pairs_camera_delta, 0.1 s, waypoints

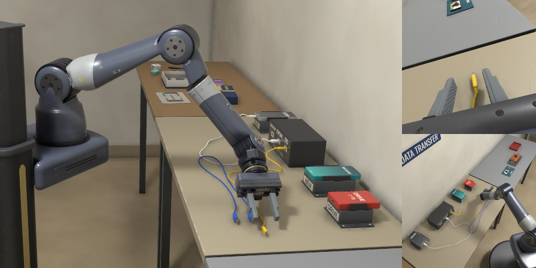R 161 204 1505, 13 75 -65, -98 1 -19, 44. Base. Camera 696, 5 -95 -31

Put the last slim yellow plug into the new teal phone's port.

position x=+0 y=+10 z=-2 rotation rx=-0.1 ry=-0.7 rz=+0.2 grip=-17 | base forward=+0 left=+0 turn_left=+0.0
